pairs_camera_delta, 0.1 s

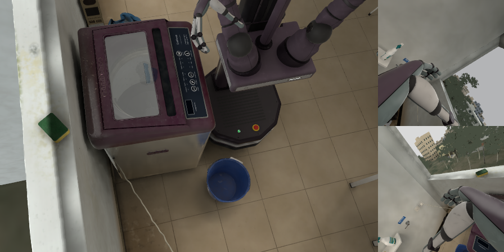R 105 -274 1040, 55 81 23, -81 58 -9, 114, tips 15 -24 137, 21 109 141, 4 109 141, -13 110 136, -28 111 118. L 619 -166 1051, -96 16 -24, -23 -92 33, 114, tips 15 24 137, 21 -109 141, 4 -109 141, -13 -110 136, -28 -111 118. Camera 2386, 7 -34 -94

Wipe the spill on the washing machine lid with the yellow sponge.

R: position x=+2 y=-10 z=-28 rotation rx=-0.1 ry=+0.0 rz=+0.0 | L: position x=+3 y=-10 z=-28
